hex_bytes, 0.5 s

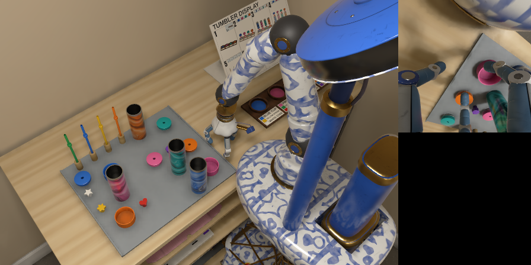R 64 1146 845, -3 100 -2, -76 -3 -65, 75, tips 0 -45 147, 39 23 147, -39 23 147. Base. Camera 2084, -1 79 62, 100 2 0

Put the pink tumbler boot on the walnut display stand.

88AB368C77E87E879C78B800800800800800800800800800800800800
